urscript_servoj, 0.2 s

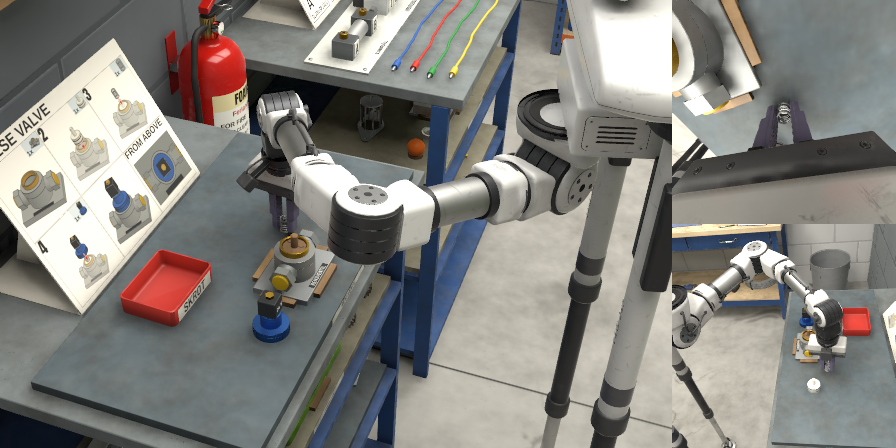R joints -45 100 93 116 -98 -83 -137, 668 -102 917, 0 0 -100, 92 -40 0, 19. Torso joints 639. Base. Camera 480 1257 1997, 6 -78 -62, -100 -7 0
servoj([-0.7789, 1.7405, 1.6218, 2.0264, -1.7035, -1.4519, -2.3958])
rq_move(212)
set_torso([0.639])
set_base([0.000, 0.000, 0.0000])

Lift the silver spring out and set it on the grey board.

servoj([-0.7790, 1.7396, 1.6235, 2.0252, -1.7034, -1.4522, -2.3947])
rq_move(168)
set_base([0.000, 0.000, 0.0001])
